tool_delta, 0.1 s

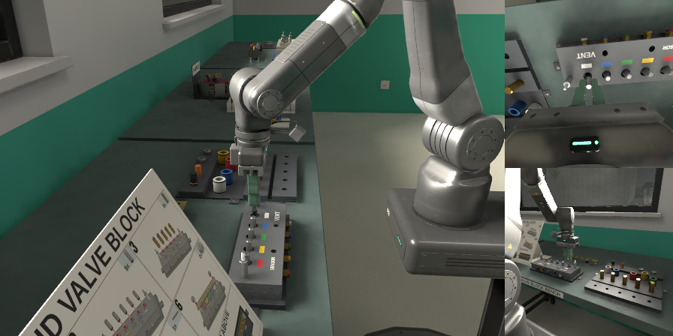R -1 410 798, 0 100 0, -10 0 -99, 11. Base. Camera 1316, 0 40 92, 100 1 0

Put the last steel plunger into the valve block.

R500499505500500500489 B500500500
